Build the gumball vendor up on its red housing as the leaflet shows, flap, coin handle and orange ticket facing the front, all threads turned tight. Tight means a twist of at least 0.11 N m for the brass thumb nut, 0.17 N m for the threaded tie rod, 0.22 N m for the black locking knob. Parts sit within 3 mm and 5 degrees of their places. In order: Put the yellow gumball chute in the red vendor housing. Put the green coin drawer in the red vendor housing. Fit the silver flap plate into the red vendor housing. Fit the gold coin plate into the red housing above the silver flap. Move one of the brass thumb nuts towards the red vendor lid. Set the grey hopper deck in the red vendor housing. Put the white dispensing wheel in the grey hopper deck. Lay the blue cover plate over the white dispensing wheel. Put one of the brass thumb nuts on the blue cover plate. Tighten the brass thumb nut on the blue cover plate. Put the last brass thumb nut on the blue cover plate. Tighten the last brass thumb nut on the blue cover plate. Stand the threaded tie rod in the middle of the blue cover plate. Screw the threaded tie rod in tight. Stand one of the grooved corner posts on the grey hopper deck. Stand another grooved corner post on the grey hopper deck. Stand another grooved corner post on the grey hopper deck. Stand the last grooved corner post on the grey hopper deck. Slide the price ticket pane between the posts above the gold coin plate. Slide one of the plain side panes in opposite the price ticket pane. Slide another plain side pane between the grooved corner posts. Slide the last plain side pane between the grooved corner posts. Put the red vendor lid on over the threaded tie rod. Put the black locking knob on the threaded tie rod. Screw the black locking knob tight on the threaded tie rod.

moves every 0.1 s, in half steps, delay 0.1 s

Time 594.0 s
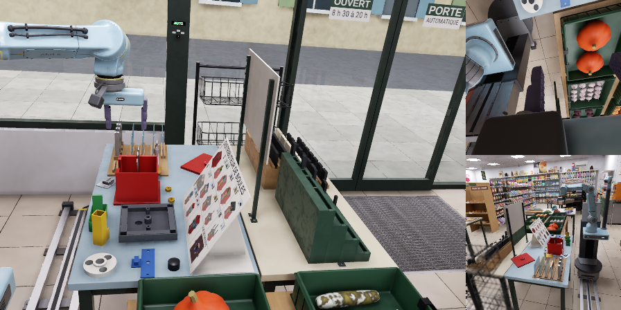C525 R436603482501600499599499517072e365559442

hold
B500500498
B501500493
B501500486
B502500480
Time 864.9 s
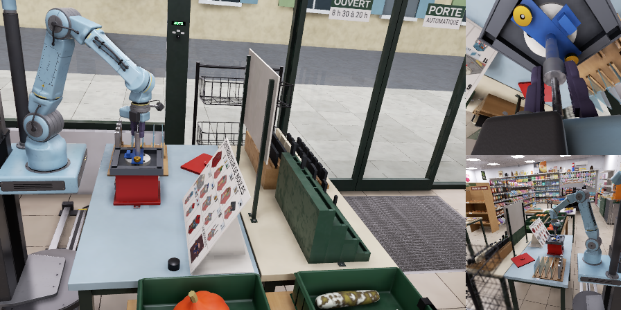C525 R430652588501600499411501546024e362563611

hold
hold
R500498497500516500500
R502498496500530500500
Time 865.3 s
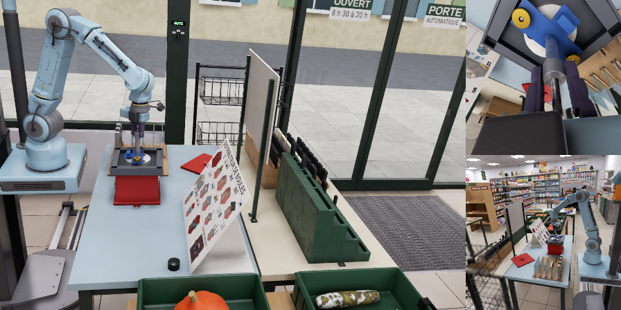C525 R430652588501600499413501549024e362563611

R500498497499522498500
hold
R503498500
hold
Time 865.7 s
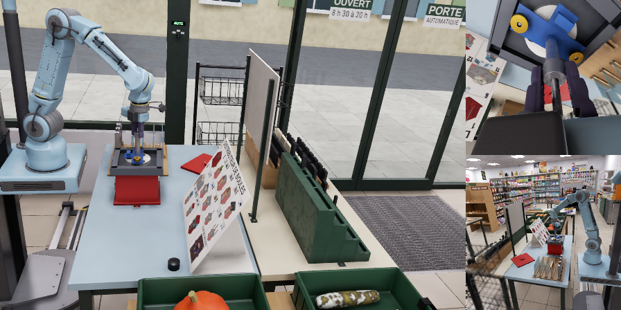C525 R430652588500600499419501559024e362563612

R503498500502504499500
R502498499502516499500
R503498497500526500500
R502498499499518498500
hold
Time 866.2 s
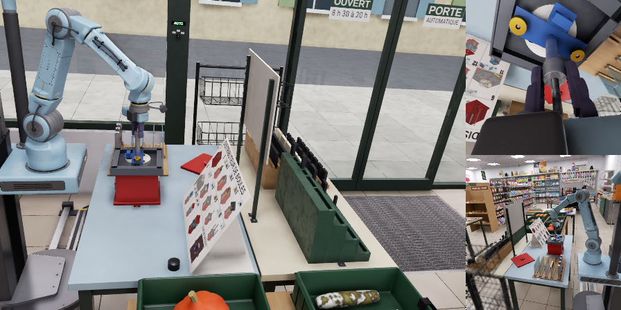C525 R430652588500600499426501567024e362563612

hold
R503498497500516500500
R502498496502530499500
R502498496500522497500
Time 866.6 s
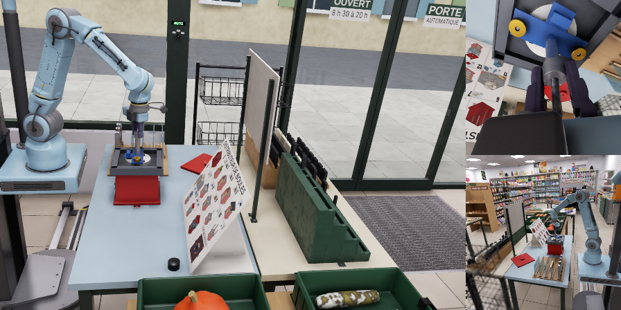C525 R430652588500600499433501574024e362563612

R502498496499508498500
hold
hold
R505498496500500500510
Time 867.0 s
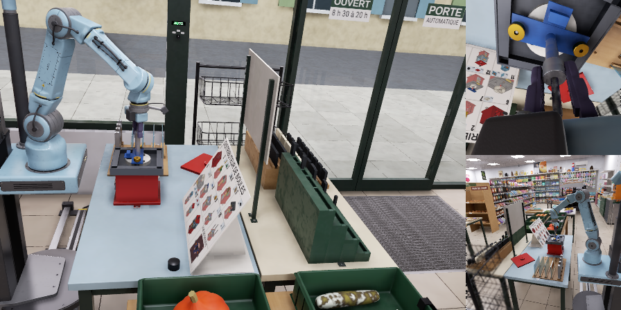C525 R430652587501600499438501578024e362563612

R506498495500496500507
R506500498500478500500
R504500505499456498500
R505500509499430498500
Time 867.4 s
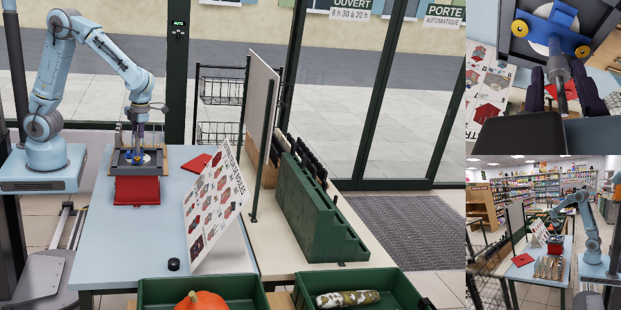C525 R431652587501600499425502567031e362563612

R505500512500406500500
R505500512498396501500
R502500514498396501500
R499500514500396500500
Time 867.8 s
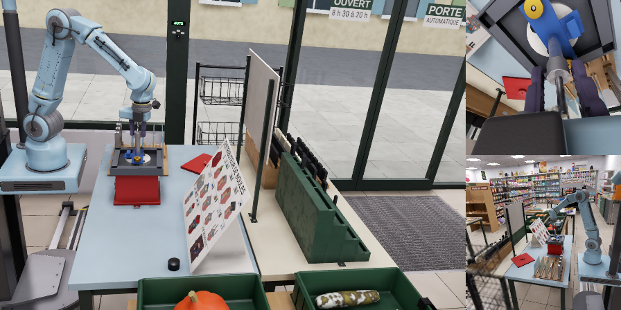C525 R432652590501600499400501499031e362563611

R496500514500400500500
R496500511500418500500
R495500507500440500500
R496500501500468500500
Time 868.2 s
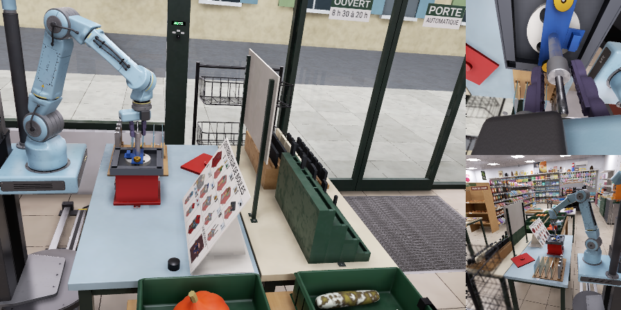C525 R431652592501600500419501441031e361562610

R496500498500490500469
hold
R499500498
hold
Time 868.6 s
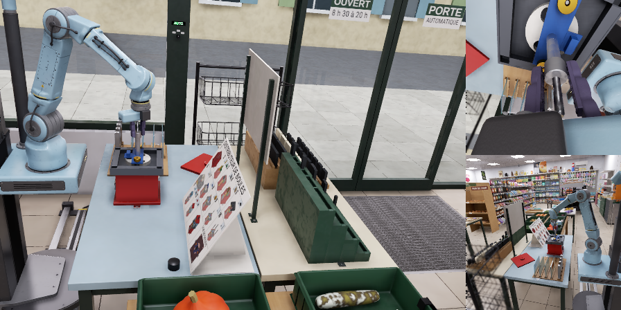C525 R430652592501600500422501437024e360562610

R501500502
hold
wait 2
R503500500499524498500
R504502499499544498500
